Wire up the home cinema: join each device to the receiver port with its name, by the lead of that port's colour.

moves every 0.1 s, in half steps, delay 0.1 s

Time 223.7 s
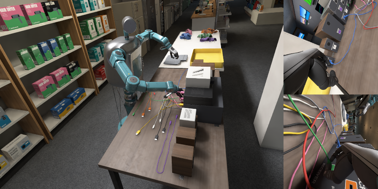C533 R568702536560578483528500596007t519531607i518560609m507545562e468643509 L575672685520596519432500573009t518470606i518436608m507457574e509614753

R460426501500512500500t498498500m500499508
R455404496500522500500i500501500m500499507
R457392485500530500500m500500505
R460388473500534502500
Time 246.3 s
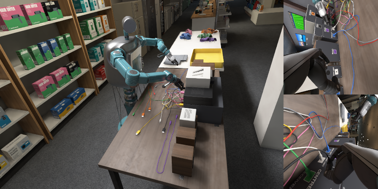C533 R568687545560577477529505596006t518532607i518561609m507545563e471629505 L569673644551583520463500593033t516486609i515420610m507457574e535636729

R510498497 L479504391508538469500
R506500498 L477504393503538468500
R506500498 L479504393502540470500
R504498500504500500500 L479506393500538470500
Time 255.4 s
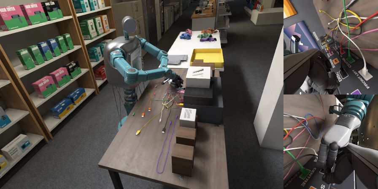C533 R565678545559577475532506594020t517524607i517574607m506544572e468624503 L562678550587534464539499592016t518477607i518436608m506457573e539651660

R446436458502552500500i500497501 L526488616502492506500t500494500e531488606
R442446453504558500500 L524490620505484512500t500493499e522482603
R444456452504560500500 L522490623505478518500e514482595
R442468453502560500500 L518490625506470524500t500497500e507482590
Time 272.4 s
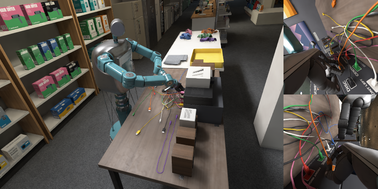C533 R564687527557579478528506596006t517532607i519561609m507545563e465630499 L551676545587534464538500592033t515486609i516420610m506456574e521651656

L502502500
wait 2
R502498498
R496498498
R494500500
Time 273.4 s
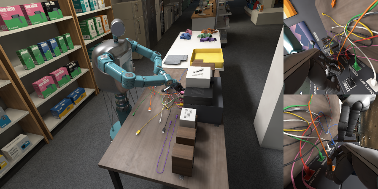C533 R563687527557579478529506595005t515532607i519561610m507545563e464629497 L551676545587534464538500592033t515486609i516420610m506456574e521651656

R506500496
R508500497
R506502500
R506498498504500498500
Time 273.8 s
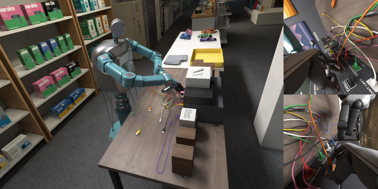C533 R564687526557579477530506595005t516532607i519561610m507545563e464630498 L551676545587534464538500592033t515486609i516420610m506456574e521651656

R506496500508500495500
R506500500502500498500
R506504500494500500500
R506504498490500503500
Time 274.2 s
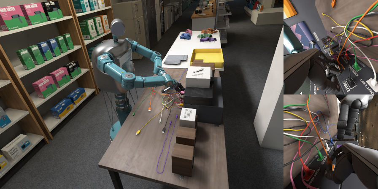C533 R564687527558579479531503595006t517532607i519561609m507545563e464631498 L551676545587534464538500592033t515486609i516420610m506456574e521651656

R503504494490500503500
R501498492498500502500
R501496492504500500500
R504498496506502498500
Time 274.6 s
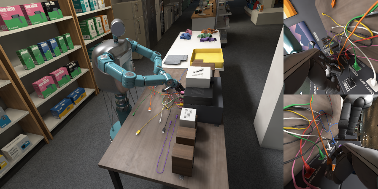C533 R564687526557579475530508595006t517532607i519561609m507545563e465629498 L551676546587534464538500592033t515486609i516420610m506456574e521651656

R506500500
hold
Rt505527481
hold
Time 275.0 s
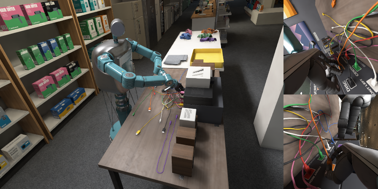C533 R564687526557579477531506595006t517532607i519561609m507545563e465630498 L551676545587534464538500592033t515486609i516420610m506456574e521651656

hold
hold
L494504476500502500500t501497498i501503498
L490508451t501495498i501505498
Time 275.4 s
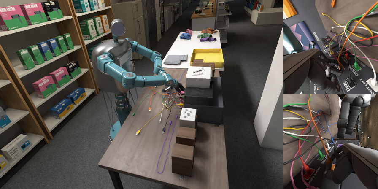C533 R565687526557579477531505595006t519532607i519561609m507545563e465630498 L551676545587534464538500592033t515486609i516420610m506456574e521651656

L493514440500502500500
L503518444i500504500
L519522456t501496500i501505500
L527526466i501505500
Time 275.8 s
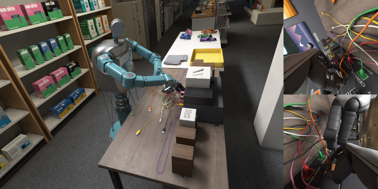C533 R565687526557579477531505595006t519532607i519561609m507545563e465630498 L550679534586534463539500592026t516481607i516425608m506456574e517652645

L530526477t501497500i501505500
L529522486t500498500i500505500
L523516492i500505500
L516512495t500497500i500505500
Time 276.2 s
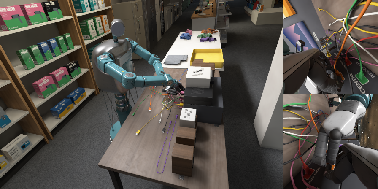C533 R565687526557579477531505595006t519532607i519561609m507545563e465630498 L556684529586534463540500592019t517478607i517431608m506456574e514652638

Lt501496499i501505500
L502502500t501496499i501505500
L502500500t501496500i501505500
Lt500496500i500505500
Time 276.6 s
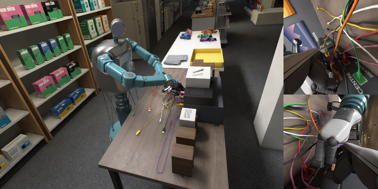C533 R565687526557579477531505595006t519532607i519561609m507545563e465630498 L558685528586534463540500592012t517474606i518437608m506456574e514652637

R504500498 L504500498t500496500i500505500
R506500496 L506500498t500496500i500505500
R508500495 L506500498t500496500i501505500
R510502495 L506502498t500496500i501505500
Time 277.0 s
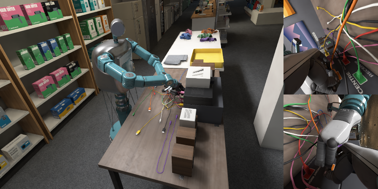C533 R565687526557579477531505595006t519532607i519561609m507545563e465630498 L559685528586534463540500592004t518469606i518443608m506456574e514652636

R509502493 L508502497t500496500i501505500
R511502493 L508500497t500496500
R509502493 L508500497t500496500i500502499
R509500493 L508502497t500497498i500505497
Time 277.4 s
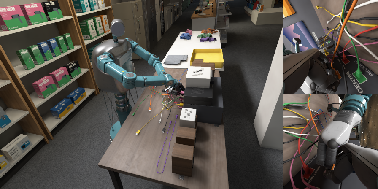C533 R566687526557579477531505595006t521532607i518560608m507545563e466631499 L560685528586534463540500592000t518464607i519448609m506456574e514651636

R511500493 L508502497t501497497m500500498
R511500493 L508502497t501495497i502507496
Lm500500497
R509498491 L504502500t500495498
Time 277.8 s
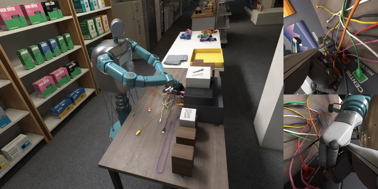C533 R566687526557579477531506595006t522532607i518560608m507545563e466631500 L561685527586534463540500592000t518462605i520451607m506456573e513651635

Lt501494498m500500498
Lt501494497
Rt498527481i506473477 L504504500t501493497i499504497
R511498491 L508504497i499505497m500500499
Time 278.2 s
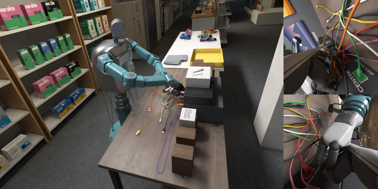C533 R566687526557579477531506595006t522532607i518560608m507545563e466631500 L561685527586534463540500592000t518461605i522452606m506456570e513651635

L510502497t501493496
L508502497t501497498i498501499m500500497
R507500493 L506506500t501500500i500499500m500500497
R507500493 Lm500500497
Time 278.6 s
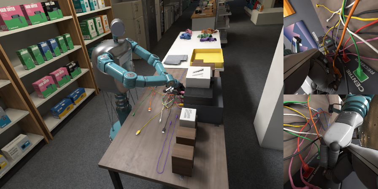C533 R567687526557579477531505595006t521532607i519560608m507545563e467631500 L562685527586534463540500592000t517461605i520451606m506456568e513650634

hold
Lt500499499
R504500496 Lm500499499
R502500496
R498500496 Li500501500
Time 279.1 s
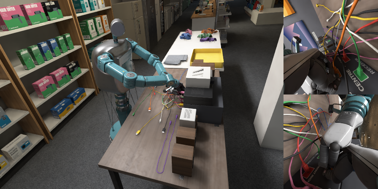C533 R567687526557579477531505595006t521532607i519560608m507545563e467631500 L562685527586534463540500592000t517462605i520450606m506456566e514650634

R496500498
R496500498 Lm500500499
hold
Lm500500499
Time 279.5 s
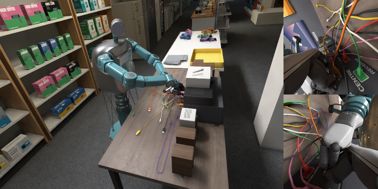C533 R567687526557579477531505595006t521532608i518560608m507545563e466631500 L562685527586534463540500592000t517462605i520450606m506455565e514650634

hold
Rt499522486i505477484
Rt499508496i502491496 Lt500501500i500497501m500500502
R496498498t500499500i500501500 L502504502t500506502i499490502
Rt500498500 Lt500509502i498485502m500500506
Rt500498500i499502500 Lt501509502m500500506
Rt501497500i500502500 Lt500507501m500500506
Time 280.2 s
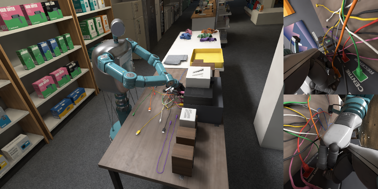C533 R567687526557579477531505595008t520530608i518562609m507545563e466631500 L562685527586534463539500592002t517466606i519441608m506455567e514650634

R496498498t500495499i500505499m500500502 L500498502m500501505
R488490501t498494500i499508498m500499506e493482487 L494490504t500504501m500501503
R480478506t497496499i499507498m500500506e486476479 L487478507i500501500
R471464510500498500500t497499499m500500506e480472474 L475464510t501501500
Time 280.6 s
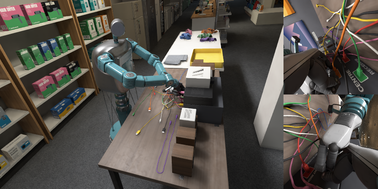C533 R566686526557579476531506595016t520525607i517568608m507544565e465629499 L561684527586534463539500592010t517471607i518435608m506456574e514650635

R463454511500500500500m500500506 L471458518
R454440506500510500500 L490466549t501499500e533482558
R442430499500524500500i500499500 L513480581t500499500e537486585
R425434496502536500500i500498500e436468457 L522488601500498504500e532488600
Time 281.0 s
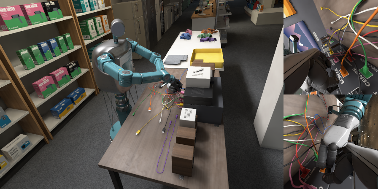C533 R558676527557578474534506594019t517524606i517573607m507544573e460621492 L557677532587534463539499592010t518472607i518436608m506457574e519648643

R409446493502544500500i500497500e428496460 L519490609503492508500t499498500e524488602
R399468490502552500500 L513488613503484512500e518484601
R395490491502556498500 L508490620505478518500
R397510490502558498500 L504492624508472523500
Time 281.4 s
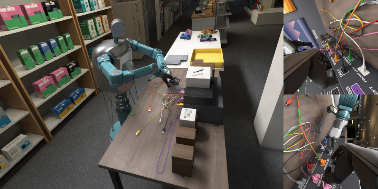C533 R539665525546578459561505579018t517524606i517570607m507544574e445617483 L561675556587539469534500594009t518470607i518436608m506457574e525645664

R399524490502560498500 L498492625506466528500
R405540492502560498500 L494494623504462530500
R411554493500558498500 L494496625505460534500
R417572493500558500500e513548513 L494496625503458536500e486474575
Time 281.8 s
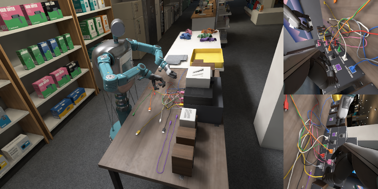C533 R517669522527578444589502546018t517524606i517570607m507544574e437623481 L561674583582556490511501599008t517470607i518436608m506457574e524641683

R423588494500558500500e522558520 L492494625499456536500e482472576
R433598495500554500500e522568526 L492494625495454535500e474472580
R446602498500546500500e517572531 L494496625493456535500
R460588497498534500500e510558527 L494496625491456535500
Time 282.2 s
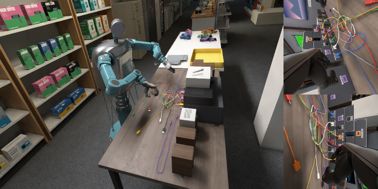C533 R500686520504578438600500506018t517524606i517570607m507544574e440635485 L558674610565575513479501598008t517470607i518436608m506457574e520636700

R472566498498522500500e506540520 L492496625489458533500
R486536499500512500500 L492496625488462529500
R496514500 L494494625486464527500
L494494623486468523500
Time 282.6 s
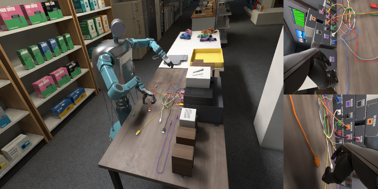C533 R493700519492578438599500488018t517524606i517570607m507544574e441644489 L555673638540589522451501587008t517470607i518436608m506457574e508627719

L494496617488472519500
L494498595491480513500
R500500500 L496498571495486508500
L499498540
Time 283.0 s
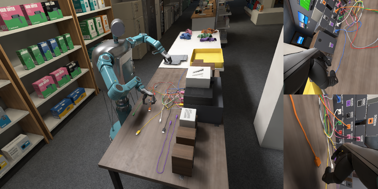C533 R493701519492578438599500488018t517524606i517570607m507544574e441644489 L553673662523596519434501575008t517470607i518436608m506457574e491616733

hold
hold
L500500500500500500500
L500500500
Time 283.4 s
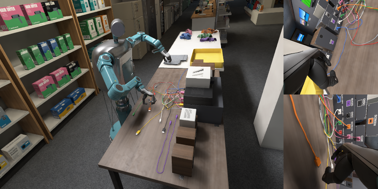C533 R493701519492578438599500488018t517524606i517570607m507544574e441644489 L553672667520596519432500573008t517470607i518436608m506457574e487614735

Rt500498500i500502500
R500514500
R498532500500498500500
R498544500500496500500
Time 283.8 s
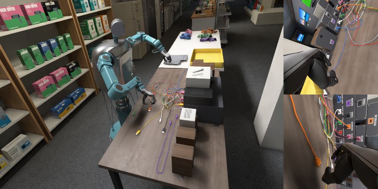C533 R493702519492578438599500488019t517523606i517571607m507544574e441645489 L553672667520596519432500573008t517470607i518436608m506457574e487613735

R500546500
R500540500500498500500
R500530500
R500516500
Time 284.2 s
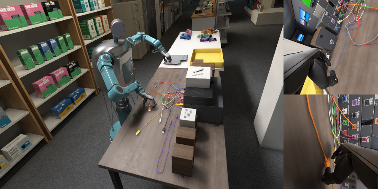C533 R493711519493578437599500489020t517522606i517572607m507544574e440648491 L553672667520596519432500573008t517470607i518436608m506457574e487614735

hold
hold
hold
R500500498t500504500i500496500
Rt500505500
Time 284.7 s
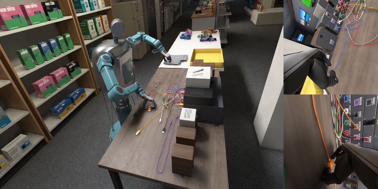C533 R493713519493578438599500490020t517522606i517571607m507544574e440649491 L553672667520596519432500573008t517470607i518436608m506457574e487614735

R500500498i500496501
Ri500496501
Ri500495500
R500498500t500502500i501495500
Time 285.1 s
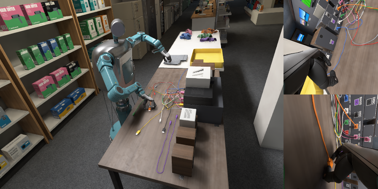C533 R493713519493578438599500490013t517527606i517566608m507544574e440649491 L553672667520596519432500573008t517470607i518436608m506457574e487614735

Rt501503500i501495500
R500496500i501495500
R500476500500498500500t500503500i500495500
R502448500500496500500t500504498i501495497e503474488
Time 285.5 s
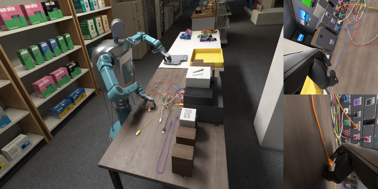C533 R493712519493578437599500490008t518530607i518561608m507544574e440649491 L553672667520596519432500573008t517470607i518436608m506457574e487614735

R510422503500488500500t501515492i503486490m500500498e502458480
R519408507500476500500t503525485i505478483m500500497e496448474
R529402510500468500500t503527483i505475481m500500497e492442475
R537404513498462500500t504528481i506473479m500500497e492440477
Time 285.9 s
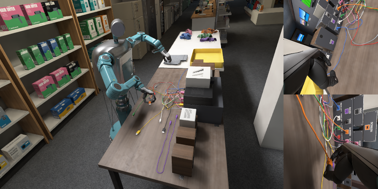C533 R496695520502578437600500503006t518531607i519560608m507544572e439641486 L553672667520596519432500573008t517470607i518436608m506457574e487614735

R547408516498458500500t503528481m500500497e492440479
R554412518500454500500m500500497e491442483
R560418519500452500500m500500497e491444485
R564422523500450500500e497448490
